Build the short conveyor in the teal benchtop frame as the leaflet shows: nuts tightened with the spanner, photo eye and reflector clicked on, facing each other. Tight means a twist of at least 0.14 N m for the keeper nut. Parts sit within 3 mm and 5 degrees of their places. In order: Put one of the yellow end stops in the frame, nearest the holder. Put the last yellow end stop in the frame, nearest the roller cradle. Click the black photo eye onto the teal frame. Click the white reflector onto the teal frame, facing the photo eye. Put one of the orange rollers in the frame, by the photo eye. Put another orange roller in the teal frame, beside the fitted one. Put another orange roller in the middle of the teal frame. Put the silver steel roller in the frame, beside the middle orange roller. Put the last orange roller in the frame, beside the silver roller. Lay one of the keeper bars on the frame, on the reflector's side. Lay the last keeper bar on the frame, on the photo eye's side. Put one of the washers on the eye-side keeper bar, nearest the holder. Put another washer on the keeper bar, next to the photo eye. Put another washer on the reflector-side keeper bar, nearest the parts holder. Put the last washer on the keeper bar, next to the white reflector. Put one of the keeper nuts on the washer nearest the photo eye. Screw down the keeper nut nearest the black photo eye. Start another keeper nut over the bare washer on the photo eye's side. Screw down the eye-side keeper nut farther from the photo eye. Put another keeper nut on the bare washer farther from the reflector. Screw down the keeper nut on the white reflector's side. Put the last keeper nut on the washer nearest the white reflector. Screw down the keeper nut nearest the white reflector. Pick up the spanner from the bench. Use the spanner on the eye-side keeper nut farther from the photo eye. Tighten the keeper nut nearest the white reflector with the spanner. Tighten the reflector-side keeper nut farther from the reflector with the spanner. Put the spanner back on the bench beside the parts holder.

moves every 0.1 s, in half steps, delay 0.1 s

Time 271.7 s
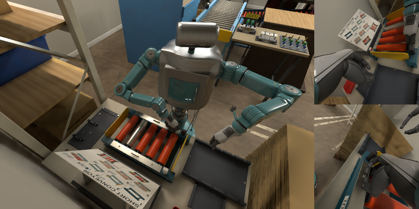C550 R526718382501600499579499438001t515535606i521557609m506545571e444679432 L575674335499600500589501545020t515471625i521436625m504436625e660633379

Rt504504498
Rt502499499i498500499
Rt502498499i499503499
Rt502498499i500505499
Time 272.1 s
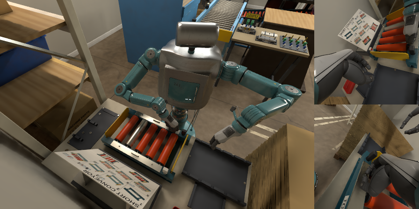C550 R526718382501600499579499438003t518533606i518558609m506545571e444679432 L575674335499600500589501545020t515471625i521436625m504436625e660633379

Rt499498500i501504500
Rt494500500i505501500
Rt490501500i509498500
Rt490502500i509496500
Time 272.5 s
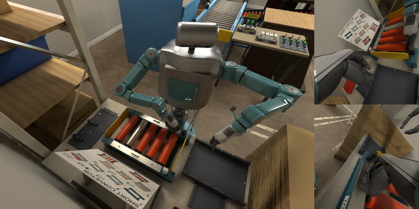C550 R526718382501600499579499438007t516532606i521562608m506545571e444680432 L575674335499600500589501545020t515471625i521436625m504436625e660633379

Rt494503500i505496500
Rt500505500i500494499
Rt503506499i496493498
Rt505506499i496493498
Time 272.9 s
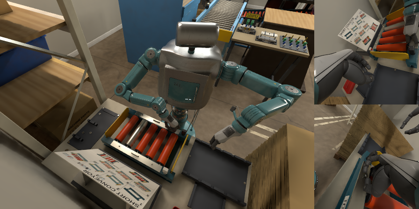C550 R526718382501600499579499438000t509536606i527556608m506545571e444680432 L575674335499600500589501545020t515471625i521436625m504436625e660633379

Rt504504499i496496498
Rt505503499
Rt505503498
Rt506503498i497497498
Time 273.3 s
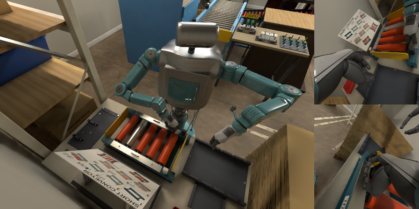C550 R526718382501600499579499438000t511536606i525556608m506545571e444680432 L575674335499600500589501545020t515471625i521436625m504436625e660633379

Ri496497498
Rt506504498
Ri496496498
Rt505504498i498496498
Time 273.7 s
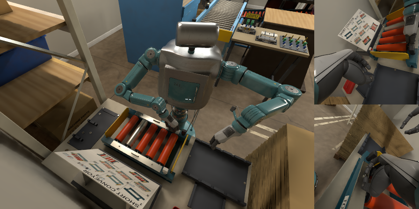C550 R526718382501600499579499438002t516534607i521557608m506545571e444679432 L575674335499600500589501545020t515471625i521436625m504436625e660633379

hold
Rt502499499i500502499
Rt502498499i500505499
Rt500498499
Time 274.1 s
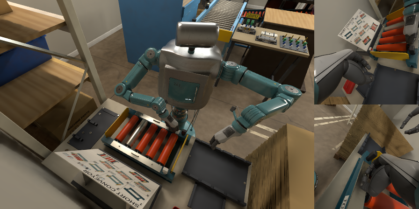C550 R526718382501600499579499438003t519533606i518559608m506545571e444679432 L575674335499600500589501545020t515471625i521436625m504436625e660633379

Rt496499500i503502500
Rt491500500i507499500
Rt489502500i509497500
Ri507496500
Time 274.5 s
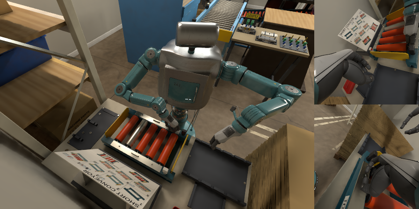C550 R526718382501600499579499438006t513532606i523561608m506545571e444680432 L575674335499600500589501545020t515471625i521436625m504436625e660633379

Rt497504500i502495500
Rt503506499i498494499
Rt505507499i496493498
Rt505504499
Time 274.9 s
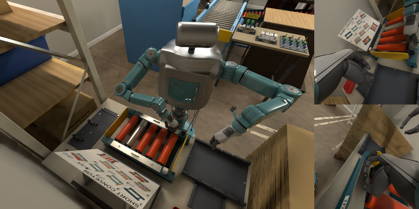C550 R526718382501600499579499438000t509536606i527556608m506545571e444680432 L575674335499600500589501545020t515471625i521436625m504436625e660633379

Ri497496498
Rt505503499i496496498
Rt506503498
Rt506503498i496497498
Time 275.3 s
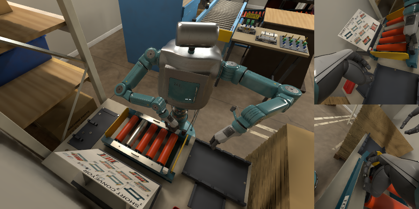C550 R526718382501600499579499438000t511535606i525556609m506545571e444679432 L575674335499600500589501545020t515471625i521436625m504436625e660633379

R500502500t506504497i496496497
Rt506504497i496496497
hold
Rt504504498
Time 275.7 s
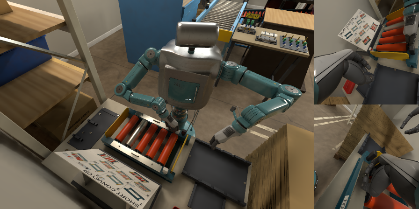C550 R526718382501600499579499438002t517535606i519557608m506545571e444679432 L575674335499600500589501545020t515471625i521436625m504436625e660633379

Rt502499500i499501500
Rt502498500i499504500
Rt501497500i499505500
Rt498498499i502503499
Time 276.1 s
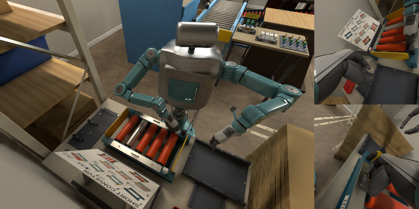C550 R526718382501600499579499438005t519533606i518560608m506545571e444679432 L575674335499600500589501545020t515471625i521436625m504436625e660633379

Rt493500500i506500500
Rt490502500i509497500
Rt491502500i509496500
Rt495503500i504496499
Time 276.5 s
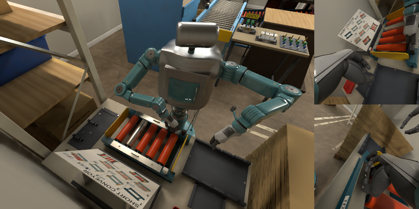C550 R526718382501600499579499438005t511533606i525560608m506545571e444680432 L575674335499600500589501545020t515471625i521436625m504436625e660633379

Rt501505500i499494499
Rt504507499i496493498
Rt505505499
Ri496496498
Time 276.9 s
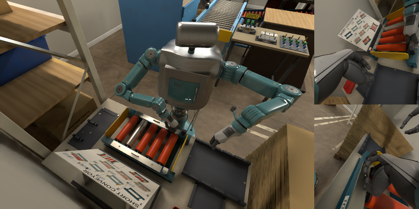C550 R526718382501600499579499438000t510537606i527555608m506545571e444680432 L575674335499600500589501545020t515471625i521436625m504436625e660633379

Rt505503498
Rt505503498
Rt505503498i497497498
Rt505503498i496497498
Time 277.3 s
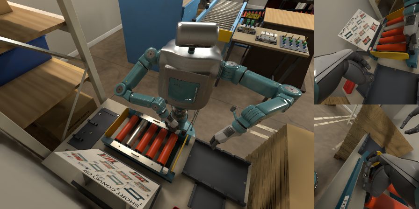C550 R526718382501600499579499438000t513535606i524556608m506545571e444680432 L575674335499600500589501545020t515471625i521436625m504436625e660633379

Rt506504498
Rt506504498i497496498
hold
Rt502500499i498500499
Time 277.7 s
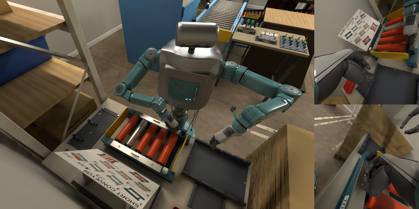C550 R526718381501600499579499438002t517534606i519557608m506545571e444680432 L575674335499600500589501545020t515471625i521436625m504436625e660633379

Rt502499499i499503499
Rt502497499i499505499
Rt500498500i501503500
Rt495499500i505501500
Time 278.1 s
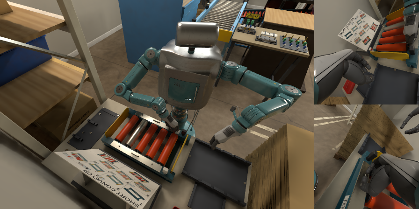C550 R526718382501600499579499438006t520532606i518561608m506545571e444680432 L575674335499600500589501545020t515471625i521436625m504436625e660633379

Rt490501500i508498500
Rt489502500i509497500
Rt493503500i505496500
Rt499504500i501495500
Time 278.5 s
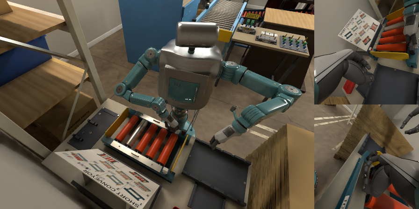C550 R526718382501600499579499438004t509533606i527560608m506545571e444680432 L575674335499600500589501545020t515471625i521436625m504436625e660633379

Rt503506499i497493498
Rt505506499i496493498
hold
Rt505503499i497496498
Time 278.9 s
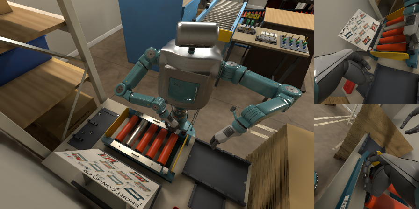C550 R526718382501600499579499438000t509536606i526555608m506545571e444680432 L575674335499600500589501545020t515471625i521436625m504436625e660633379

Rt505503498i496496497
Rt506503498i496497497
Rt506503498i496497498
Rt506503498i496496498
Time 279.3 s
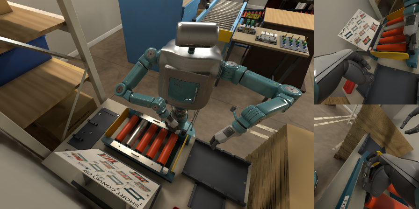C550 R526718382501600499579499438000t513535606i523556608m506545571e444680432 L575674335499600500589501545020t515471625i521436625m504436625e660633379

Rt506504498
Ri498496498
Rt504505498
Rt502499499i499502499
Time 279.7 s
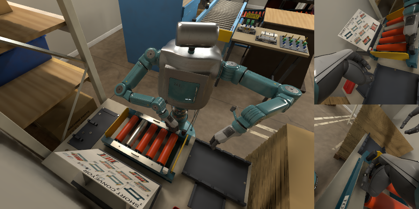C550 R526718381501600499579499438002t518534606i519557609m506545571e444680432 L575674335499600500589501545020t515471625i521436625m504436625e660633379

Rt502498499i499504499
Rt501498499i499504499
Rt497499500i502503500
Rt492500500i507500500
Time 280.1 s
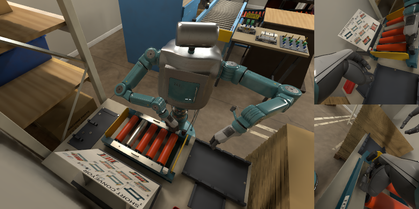C550 R526718382501600499579499438006t519532605i518561608m506545571e444680432 L575674335499600500589501545020t515471625i521436625m504436625e660633379

Rt489501500i509497500
Rt491502500i507496500
Rt496503500i503495500
Rt502505500i499494499
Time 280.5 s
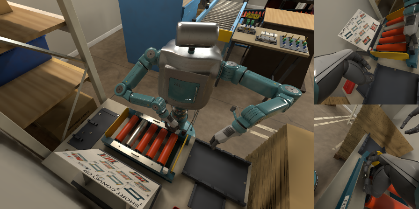C550 R526718382501600499579499438003t508533606i528559608m506545571e444680432 L575674335499600500589501545020t515471625i521436625m504436625e660633379

Rt504507499i496493498
Rt505505499
hold
Rt505503499i496496498
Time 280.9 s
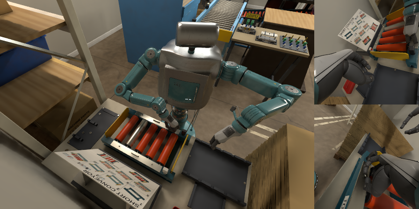C550 R526718382501600499579499438000t510536606i526556608m506545571e444680432 L575674335499600500589501545020t515471625i521436625m504436625e660633379

Rt506503498
Rt507503498i496496497
R500502500i496496497
Rt506504497
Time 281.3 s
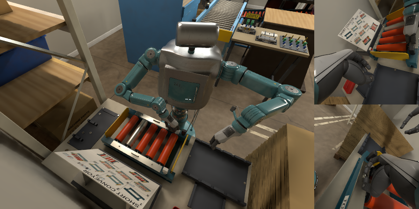C550 R526718381500600499579499438001t514535607i523557609m506545571e444679432 L575674335499600500589501545020t515471625i521436625m504436625e660633379

Rt505504497i497496497
Rt505505498
Rt502499500i499500500
Rt502498500i500503500
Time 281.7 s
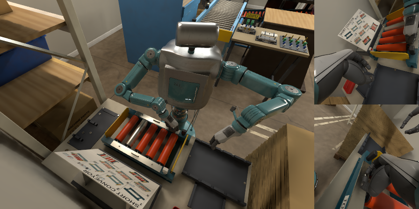C550 R525718381501600499579499438002t518534606i518558608m506545571e444680432 L575674335499600500589501545020t515471625i521436625m504436625e660633379

Rt501498499i499505499
Rt499498499i501504499
Rt494500500i505501500
Rt490501500i509498500
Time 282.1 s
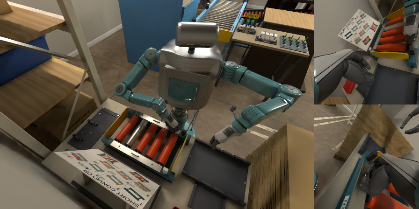C550 R526718382501600499579499438007t519532605i519562608m506545571e444680432 L575674335499600500589501545020t515471625i521436625m504436625e660633379

Rt490502500i509496500
Rt494503500i505496500
Rt500504500i500494500
Rt504506499i497493498
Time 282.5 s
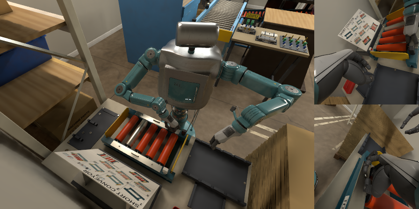C550 R526718382501600499579499438003t508534606i528558608m506545571e444680432 L575674335499600500589501545020t515471625i521436625m504436625e660633379

Rt505506499i496493498
Rt504504499i496496498
Rt505504499
Ri496497498
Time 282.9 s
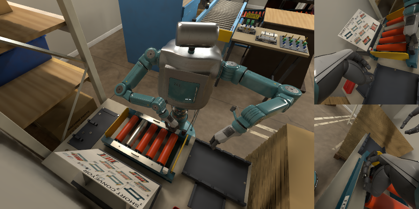C550 R526718382501600499579499438000t511536606i526555608m506545571e444680432 L575674335499600500589501545020t515471625i521436625m504436625e660633379

Rt505503498
Rt505503498i496497498
Rt506503497
Rt506504497i497496497
